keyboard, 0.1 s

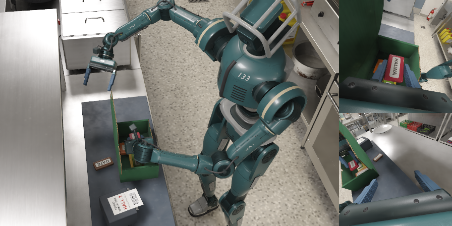R -241 1350 1369, -22 58 -79, -96 0 27, 100. L -62 1417 1130, -18 60 78, 97 -1 23, 44. Base. Camera 1525, 4 74 67, 100 -5 0

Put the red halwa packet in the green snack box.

L> a3 f11 w7 x6
